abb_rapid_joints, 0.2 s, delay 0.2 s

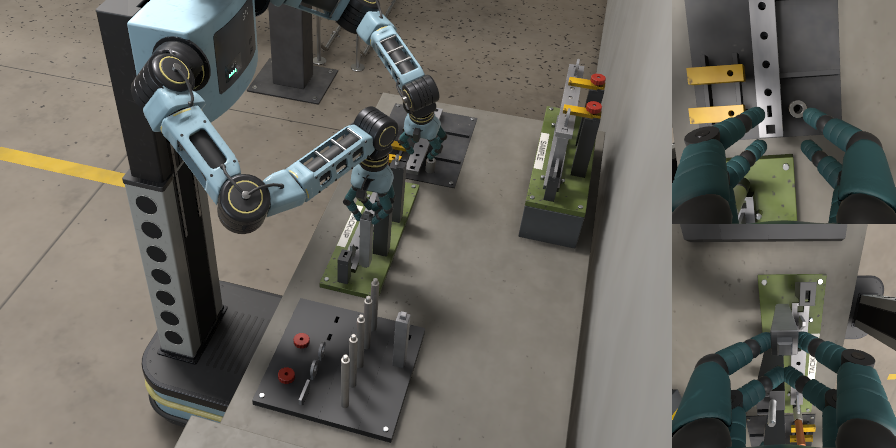R joints 53 32 -61 101 -119 102 58, 453 -118 167, -2 0 -100, -100 0 2, 17, tips 18 -16 129, 19 17 130, -19 5 126, -19 -5 126. L joints 55 39 -77 88 -130 94 45, 487 257 77, 1 34 -94, 100 -7 -1, 35, tips 18 25 131, 19 -26 131, -19 -25 131, -19 26 131. Torso joints 809. Base. Camera 779 -1359 1319, -23 70 -68, 95 31 0
T_ROB_R: MoveAbsJ [52.8,31.9,-61.5,100.9,-118.8,102.0,58.1], vmax, fine, tool0;
T_ROB_R: g_MoveTo 16.9;
T_ROB_R: Set_thumb [18.4,-16.1,129.4];
T_ROB_R: Set_index [18.6,17.0,130.0];
T_ROB_R: Set_middle [-18.6,4.5,126.0];
T_ROB_R: Set_ring [-18.6,-5.0,125.9];
T_ROB_L: MoveAbsJ [55.0,38.8,-76.9,87.6,-130.5,93.7,44.9], vmax, fine, tool0;
T_ROB_L: g_MoveTo 34.8;
T_ROB_L: Set_thumb [18.4,25.3,130.8];
T_ROB_L: Set_index [18.6,-25.6,131.3];
T_ROB_L: Set_middle [-18.6,-25.4,130.8];
T_ROB_L: Set_ring [-18.6,25.7,131.1];
Set_torso [808.7];
Set_base [0.0,0.0,0.0];

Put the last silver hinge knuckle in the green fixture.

T_ROB_R: MoveAbsJ [53.0,31.8,-61.4,101.1,-118.7,102.4,58.3], vmax, fine, tool0;
T_ROB_R: g_MoveTo 2.2;
T_ROB_R: Set_thumb [18.5,12.6,113.6];
T_ROB_R: Set_index [18.6,-24.9,99.1];
T_ROB_R: Set_middle [-18.6,-24.0,104.6];
T_ROB_R: Set_ring [-18.6,24.1,103.7];
T_ROB_L: MoveAbsJ [55.5,28.5,-73.0,66.4,-128.3,94.3,57.2], vmax, fine, tool0;
T_ROB_L: g_MoveTo 34.4;
T_ROB_L: Set_index [18.6,-25.6,131.4];
T_ROB_L: Set_middle [-18.6,-25.5,130.8];
T_ROB_L: Set_ring [-18.6,25.8,131.1];
Set_base [-0.1,0.2,0.0];
